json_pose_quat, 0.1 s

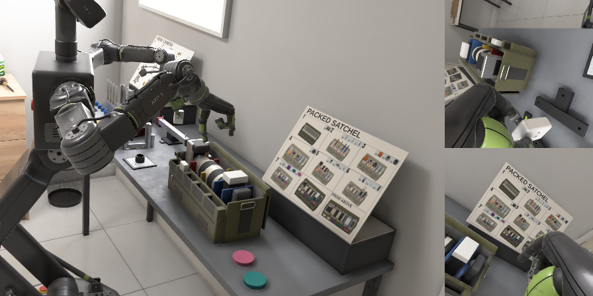R 421 -349 364, 17 3 -98, 97 17 17, 41, tips 15 8 124, 15 85 126, 6 44 74, -10 41 66, -22 39 59. L 443 261 219, 44 14 -89, 12 97 21, 7, tips 15 -31 124, 15 -61 126, 7 -45 63, -10 -42 56, -22 -42 51. Base. Camera 47 -1479 814, 30 87 -38, 95 -28 12
{"right": {"position": [0.421, -0.349, 0.364], "rotation": [0.057, 0.641, 0.762, 0.066], "gripper": 0.041, "thumb": [0.015, 0.008, 0.124], "index": [0.015, 0.085, 0.126], "middle": [0.006, 0.044, 0.074], "ring": [-0.010, 0.041, 0.066], "little": [-0.022, 0.039, 0.059]}, "left": {"position": [0.443, 0.261, 0.219], "rotation": [0.219, 0.080, 0.968, 0.088], "gripper": 0.007, "thumb": [0.015, -0.031, 0.124], "index": [0.015, -0.061, 0.126], "middle": [0.007, -0.045, 0.063], "ring": [-0.010, -0.042, 0.056], "little": [-0.022, -0.042, 0.051]}, "base": [0.000, 0.000, 0.000]}

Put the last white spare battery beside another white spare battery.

{"right": {"rotation": [0.057, 0.641, 0.762, 0.067], "gripper": 0.042, "index": [0.015, 0.086, 0.126], "ring": [-0.010, 0.041, 0.065], "little": [-0.021, 0.039, 0.059]}, "left": {"position": [0.437, 0.226, 0.228], "rotation": [0.225, 0.159, 0.959, 0.066], "gripper": 0.000, "thumb": [0.016, -0.043, 0.120], "index": [0.017, -0.047, 0.121], "ring": [-0.011, -0.042, 0.056], "little": [-0.021, -0.041, 0.052]}}
